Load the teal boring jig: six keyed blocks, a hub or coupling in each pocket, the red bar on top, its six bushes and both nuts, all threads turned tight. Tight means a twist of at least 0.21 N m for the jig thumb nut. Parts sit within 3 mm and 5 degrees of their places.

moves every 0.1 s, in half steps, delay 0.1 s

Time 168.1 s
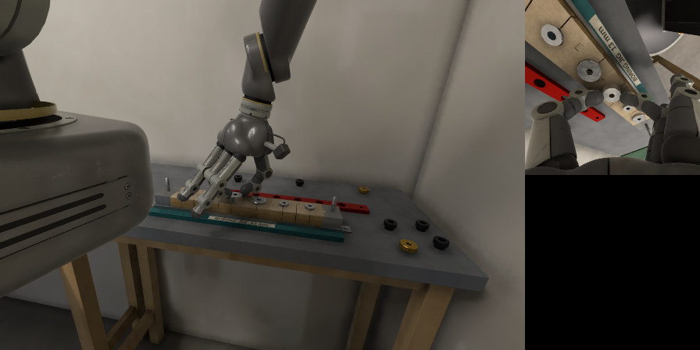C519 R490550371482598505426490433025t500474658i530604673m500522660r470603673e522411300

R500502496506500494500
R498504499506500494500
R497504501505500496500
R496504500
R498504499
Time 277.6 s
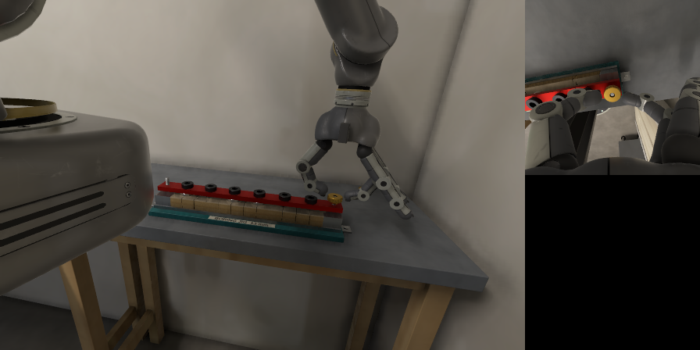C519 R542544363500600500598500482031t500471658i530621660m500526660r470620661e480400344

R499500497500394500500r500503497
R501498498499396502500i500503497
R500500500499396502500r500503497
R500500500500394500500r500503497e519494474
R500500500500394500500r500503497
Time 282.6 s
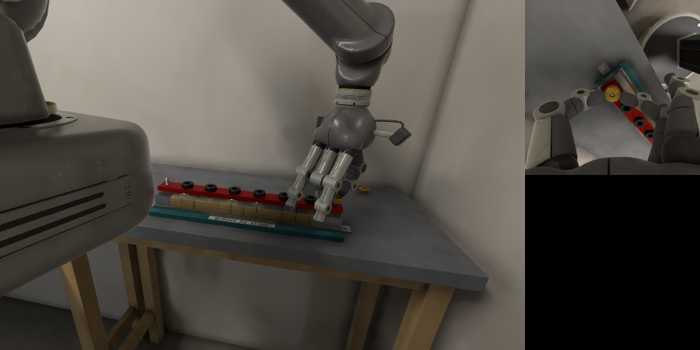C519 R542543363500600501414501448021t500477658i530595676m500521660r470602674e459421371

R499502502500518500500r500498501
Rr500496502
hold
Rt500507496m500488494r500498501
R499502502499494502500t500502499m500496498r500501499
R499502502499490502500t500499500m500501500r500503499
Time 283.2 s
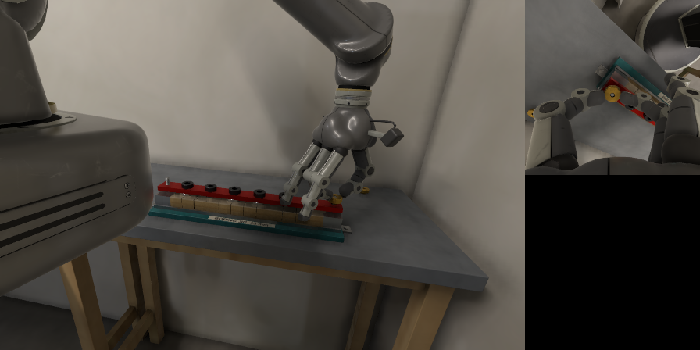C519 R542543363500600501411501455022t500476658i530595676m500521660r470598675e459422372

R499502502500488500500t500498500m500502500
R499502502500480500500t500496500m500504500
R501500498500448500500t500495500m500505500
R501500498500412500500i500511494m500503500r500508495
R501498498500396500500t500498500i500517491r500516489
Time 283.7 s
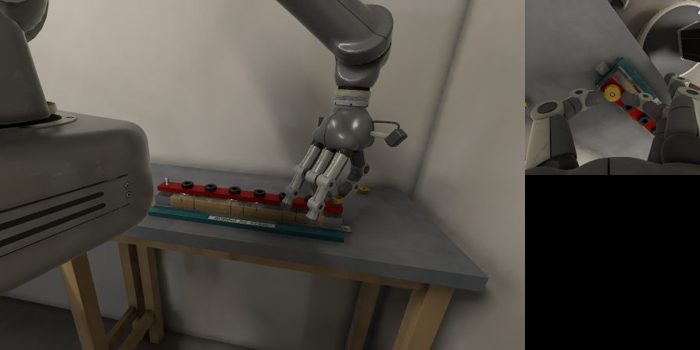C519 R542544363500600500429500429030t500473658i530595676m500526660r470601674e462417367

R500498500500394500500i500520488r500516489
R500500500501394498500i500516489r500513491
R500500500501394498500i500512491r500509492
R500500500500394500500i500508493r500506495
R500500500500394500500r500505496
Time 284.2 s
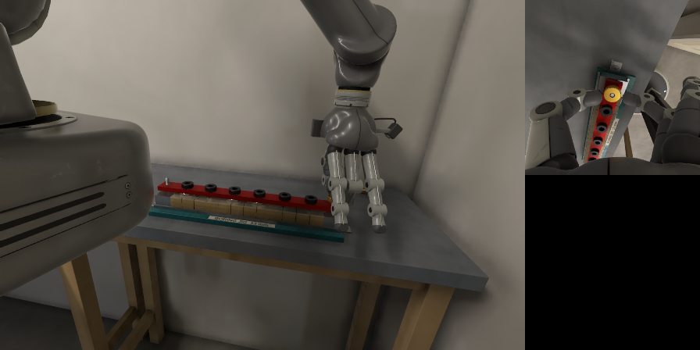C519 R542544363500600500525500403032t500471658i530621660m500526660r470620661e471406355

R500498500500394500500
R498498499500396500500i500502498
R500500500500396500500i500501499
R500500500500394500500
R501500498500394500500
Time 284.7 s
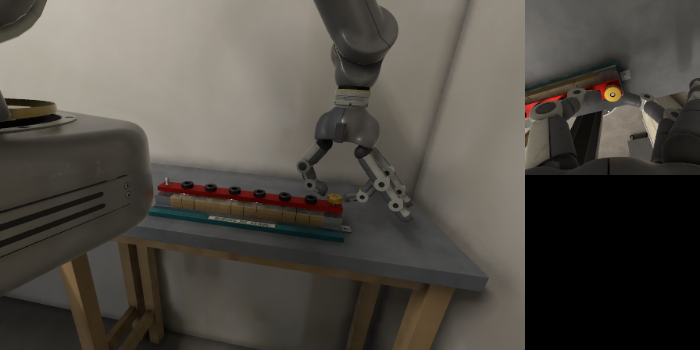C519 R542544363500600500596500472032t500471658i530624657m500526660r470623659e480400344

R499500497500396500500
R500500500500396500500
R500500500500394500500
R500500500500394500500
R500498500500396500500
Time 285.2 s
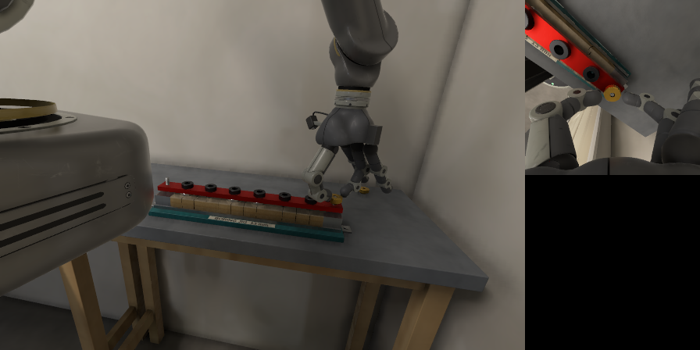C519 R542544363500600500573500569032t500471658i530624657m500526660r470623659e487398335

R500500500500396500500
R500500500500394500500
R501500498500394500500
R498500499500396500500e518500480
R498500499500396500500
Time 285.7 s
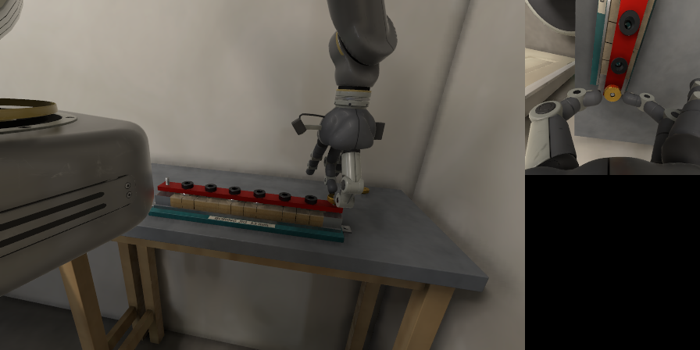C519 R542544363500600500479500598032t500471658i530624657m500526660r470623659e493397327

R500500500500402500500
R503500499500440500500
R500500500500480500500
hold
hold
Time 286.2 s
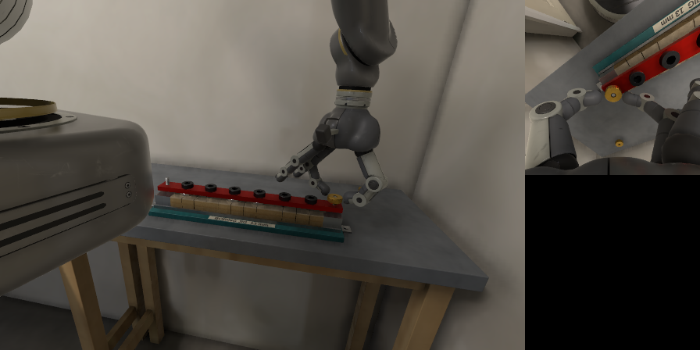C519 R542544363500600500428500570032t500471658i530624657m500526660r470623659e495397324

R501500498500506500500t500504500m500495500r500502498
R501500498500510500500t500508500m500493500
R500500500500512500500t500503499i500499501m500496498r500501499
R500500500500512500500t500503499i500495505m500495497r500498501
R502500501500510500500t500500499i500494505m500497498r500497502
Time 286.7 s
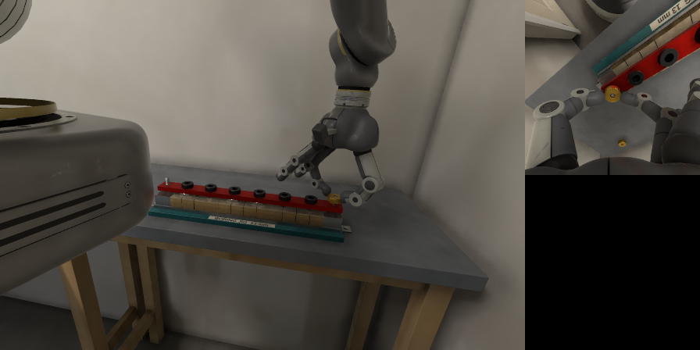C519 R542544363500600500434500575022t500476657i530624657m500522660r470622660e495397324

R502500501500516500500t500502499i500492506m500495498r500498502
R500500500500552500500t500503499i500495504m500494498r500500499
R501500498500588500500i500493505m500493498r500501499
R501500498500602500500t500504498i500493505m500492497
R501500498499606502500t500505498i500494504m500491496r500501499
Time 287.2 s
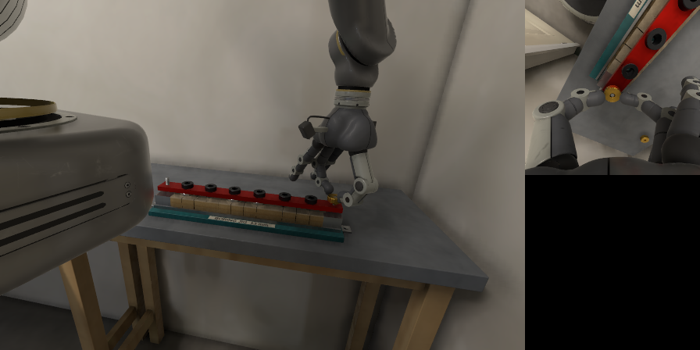C519 R542544363500600500478500597022t500476657i530613666m500522660r470613667e492397329

R501500498499606502500i500494504m500490496r500501499
R501500498500606500500t500506497i500495503m500489495r500501499
R501500498500604500500i500495503m500488495r500502499
R501500498500604500500t500507497i500495502m500487494r500502498
R501500498500606500500i500495503r500501499
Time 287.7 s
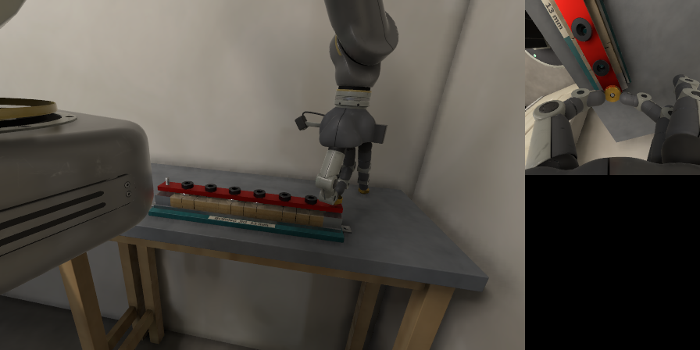C519 R542544363500600500572500570022t500476658i530605671m500522660r470611668e486398336

R501500498500606500500t500508496i500495502m500486493r500498501e471510536
R499500497500606500500t500509496i500496502m500485493r500494504
R499500497498604499500i500496502m500484492r500493504
R499500497499604502500i500496502r500494504
R499502497500604500500r500495502
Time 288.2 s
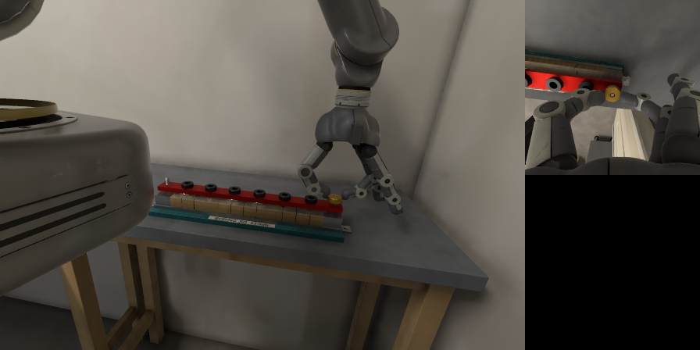C519 R542544363500600500597500475021t500476658i530598674m500521660r470605672e478401346

R499502497500606500500
R498502499500606500500t500510495i500498501r500497501
R498502499497604501500r500495502
R498502499497604501500r500494503
R498502499500604500500
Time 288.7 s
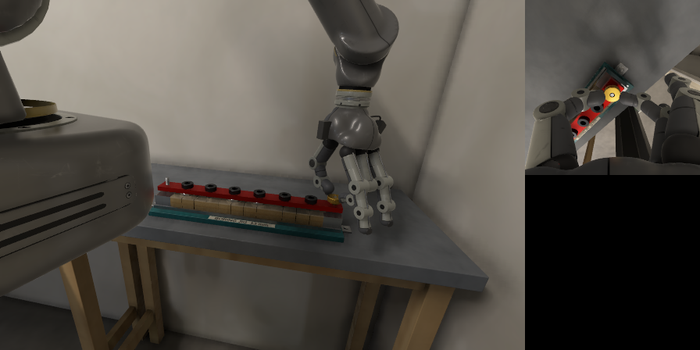C519 R542544363500600500528500404021t500476658i530595676m500521660r470598675e470408357

R498502499500604500500
R498502499500606500500
R500502500500606500500
R500502500499604502500
R499502502499596502500
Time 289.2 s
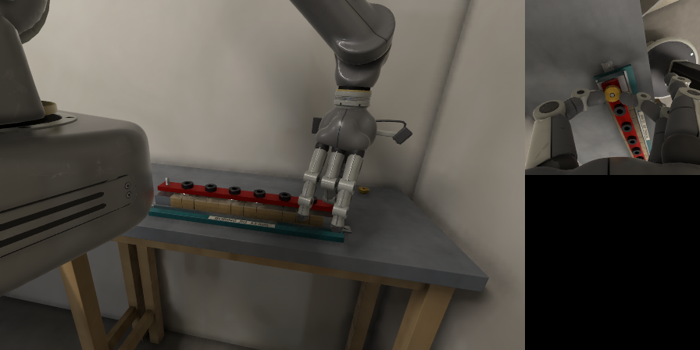C519 R542544363500600501433501426021t500476658i530595676m500521660r470595676e461418369

R499500502498560499500
R500500500500520500500
hold
hold
R500500500498494499500t500505497m500492496
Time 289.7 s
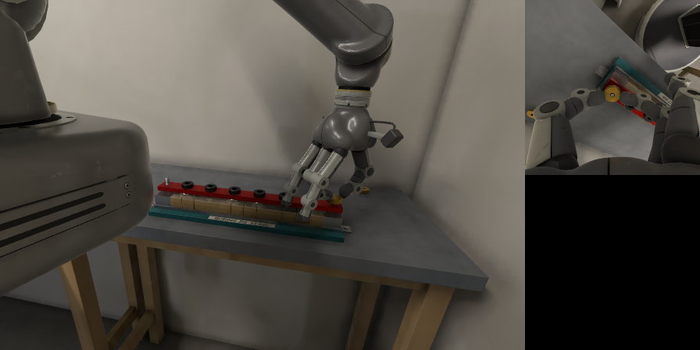C519 R542544363500600501410500456021t500476658i530595676m500521661r470595676e459422372

R499500502498490499500t500499500m500499500
R500500500500490500500t500498500m500501500
R500502500502482501500t500497500m500503500
R500502500500448500500t500495500m500505500
R501500498500412500500
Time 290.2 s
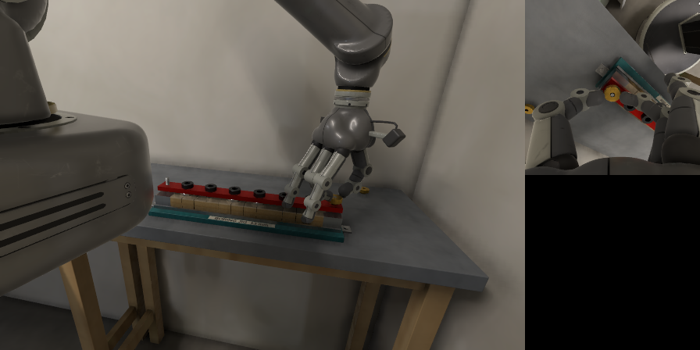C519 R542544363500600500418500442025t500475658i530595676m500523661r470595676e460419369

R500498500500396500500i500514492r500515492
R500498500500394500500t500499500i500520489r500517491
R500500500500394500500i500520488r500520487
R500500500500394500500i500516489r500515489
R500498500500394500500i500511492r500512491
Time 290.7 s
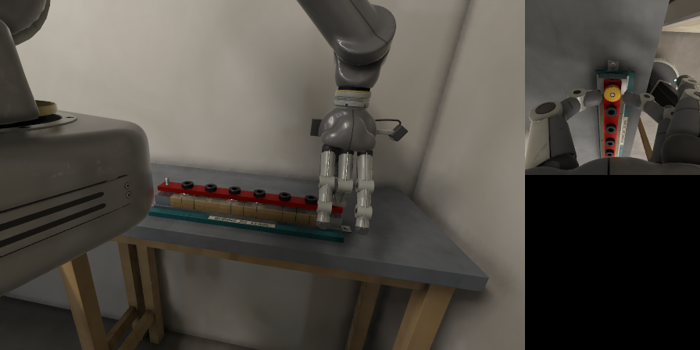C519 R542544363500600500505500400032t500471658i530615665m500526661r470614665e470408357

R500498500500394500500m500500499r500508494
R500500500500394500500i500503497
R501500498500394500500
R501500498500396500500i500503497r500501499
R500500500500396500500i500504496
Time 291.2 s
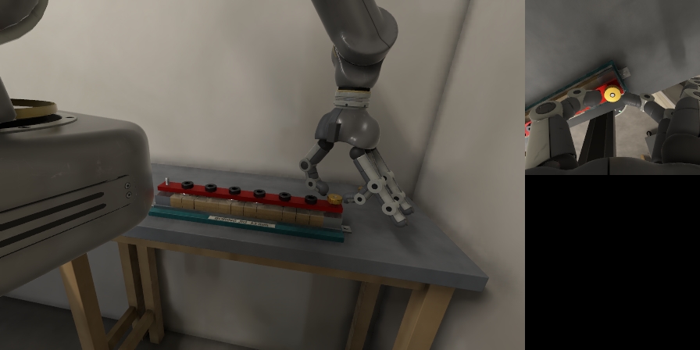C519 R542544363500600500588500453032t500471658i530622660m500526660r470623658e478401346

R500500500500394500500
R500500500500394500500
R498500499500396500500
R498498499500396500500
R498500499499394502500i500505496
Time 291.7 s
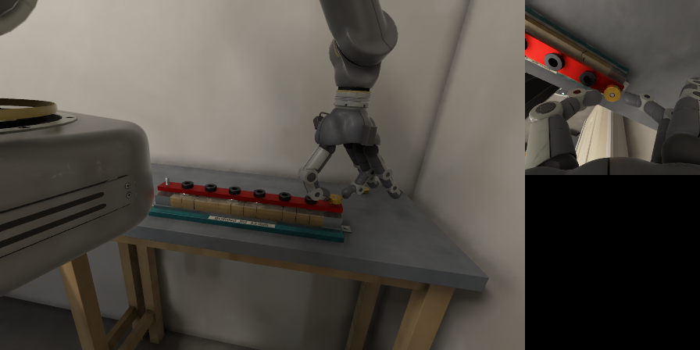C519 R542544363500600500586500552032t500471658i530622660m500526660r470623658e485398337

R500500500499394502500e521496475
R503500499500394500500i500502498
R500500500502396501500
R500500500500396500500
R500500500500394500500
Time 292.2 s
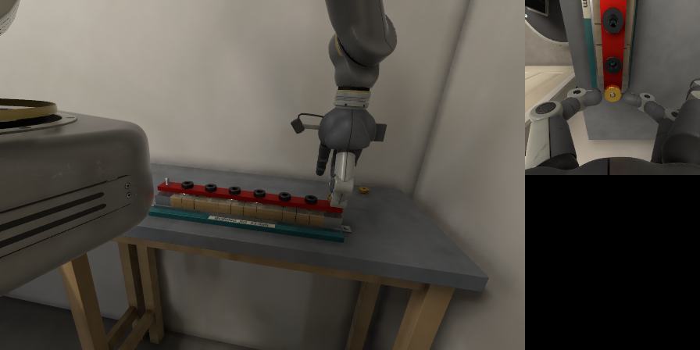C519 R542544363500600500499500600032t500471658i530625657m500526660r470623658e492397329

R500500500500394500500
R501500498500402500500
R500500500500442500500
R500500500500482500500
hold
